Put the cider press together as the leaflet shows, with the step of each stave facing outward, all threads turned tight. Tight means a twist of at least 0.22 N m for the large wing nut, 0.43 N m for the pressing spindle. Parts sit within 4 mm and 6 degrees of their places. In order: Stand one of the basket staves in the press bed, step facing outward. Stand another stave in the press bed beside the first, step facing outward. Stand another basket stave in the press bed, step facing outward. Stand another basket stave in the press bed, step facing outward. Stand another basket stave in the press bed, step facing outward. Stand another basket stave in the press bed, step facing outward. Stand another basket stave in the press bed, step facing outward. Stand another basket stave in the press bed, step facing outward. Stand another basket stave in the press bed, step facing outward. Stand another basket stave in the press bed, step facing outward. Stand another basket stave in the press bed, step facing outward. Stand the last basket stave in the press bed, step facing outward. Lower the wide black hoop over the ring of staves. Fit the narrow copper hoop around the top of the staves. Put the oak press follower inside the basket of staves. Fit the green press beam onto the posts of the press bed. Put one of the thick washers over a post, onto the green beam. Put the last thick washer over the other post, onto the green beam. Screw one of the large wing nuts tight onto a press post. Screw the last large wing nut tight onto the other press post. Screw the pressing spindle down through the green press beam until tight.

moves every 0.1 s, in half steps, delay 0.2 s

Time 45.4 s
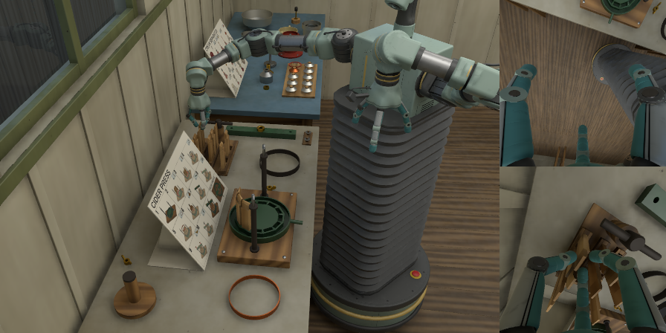C536 R444765688500600500598500482022t500482647i517510647m483510647e507686715 L582675528500600500439500579142t500582647i571459647m429459647e646633503

Rt500505500i495497500m505497500
Rt500503500i495497500m505497500
Rt500500499i495496499m500499499
Ri494496499
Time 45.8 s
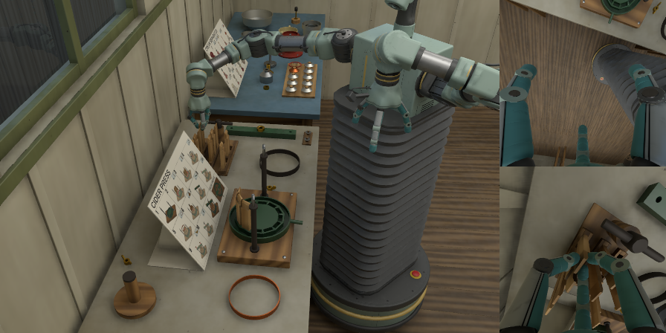C536 R443765688500600500598500482012t500486647i512507647m488507647e507687715 L583675528500600500439500579142t500582647i571459647m429459647e646633503

Rt500500499i494496499m499500499
Rt500511495i490493493m513493493
Rt500521489i480487484m524486485
Rt500528483i474483475m529482477
